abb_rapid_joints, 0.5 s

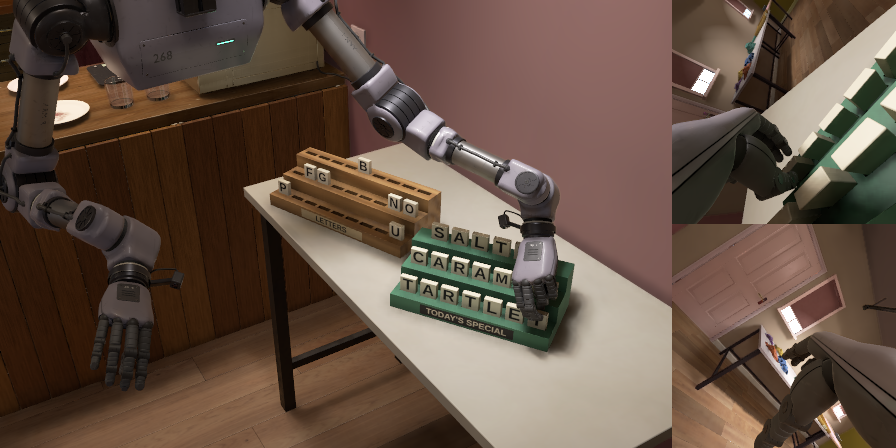R joints -22 16 126 145 50 -150, 421 -327 213, 38 -48 -79, 86 -13 49, 96, tips 15 -12 123, 26 105 124, 5 106 125, -16 106 122, -40 102 103. L joints 26 23 52 61 -61 -101, 569 413 75, 32 13 -94, -40 92 -1, 22, tips 15 -29 124, 22 -65 125, 5 -65 125, -11 -41 64, -27 -38 58. Torso joints 645. Base. Camera 1294 -520 965, -71 47 -52, 57 82 -4
T_ROB_R: MoveAbsJ [-22.0,15.7,125.9,144.6,49.8,-149.8], vmax, fine, tool0;
T_ROB_R: g_MoveTo 96.0;
T_ROB_R: Set_thumb [15.0,-12.1,123.1];
T_ROB_R: Set_index [25.9,105.4,124.4];
T_ROB_R: Set_middle [5.0,106.3,125.3];
T_ROB_R: Set_ring [-16.1,106.2,121.7];
T_ROB_R: Set_little [-39.7,102.0,103.2];
T_ROB_L: MoveAbsJ [26.2,23.4,52.2,60.8,-61.2,-101.1], vmax, fine, tool0;
T_ROB_L: g_MoveTo 21.6;
T_ROB_L: Set_thumb [15.0,-28.6,124.2];
T_ROB_L: Set_index [22.1,-65.1,124.9];
T_ROB_L: Set_middle [5.0,-65.2,125.0];
T_ROB_L: Set_ring [-11.4,-40.6,64.4];
T_ROB_L: Set_little [-27.2,-38.0,57.9];
Set_torso [645.4];
Set_base [0.0,0.0,0.0];

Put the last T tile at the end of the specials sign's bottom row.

T_ROB_R: MoveAbsJ [-22.0,15.8,125.9,144.6,49.9,-149.8], vmax, fine, tool0;
T_ROB_R: Set_thumb [15.0,-12.0,123.1];
T_ROB_L: MoveAbsJ [31.0,25.1,61.4,55.5,-85.9,-103.7], vmax, fine, tool0;
T_ROB_L: g_MoveTo 52.2;
T_ROB_L: Set_thumb [14.9,-13.0,124.4];
T_ROB_L: Set_index [23.7,-79.9,125.2];
T_ROB_L: Set_middle [5.0,-80.6,125.0];
T_ROB_L: Set_ring [-11.4,-40.6,65.5];
T_ROB_L: Set_little [-27.2,-38.1,59.1];
Set_base [0.0,0.1,0.0];
